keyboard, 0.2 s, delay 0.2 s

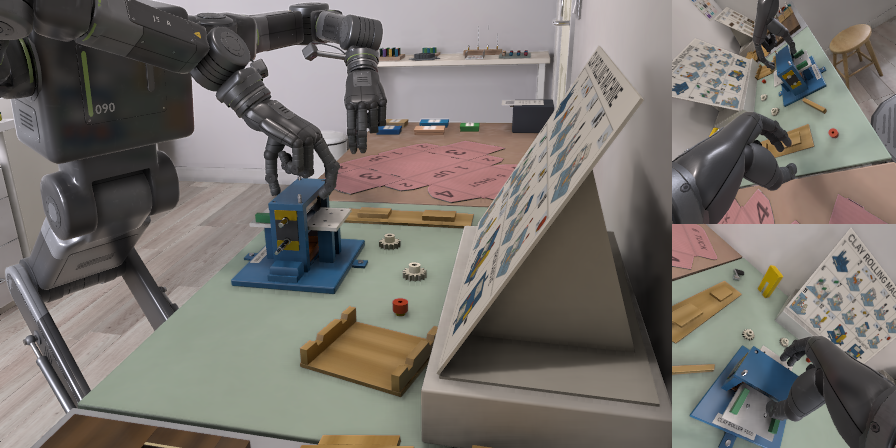R -68 278 927, 1 100 -1, 96 -1 -28, 65, tips 15 7 124, 24 87 125, 6 86 125, -10 40 66, -21 39 59. L 28 279 1203, 0 100 0, 1 0 100, 26, tips 15 -26 124, 24 -67 125, 6 -67 125, -10 -40 66, -21 -39 59. Base. Camera 402, -2 34 94, 100 5 0

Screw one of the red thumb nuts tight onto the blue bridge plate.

R> a10 r14 s20 q5 x1 L> d3 f2 s32 z8
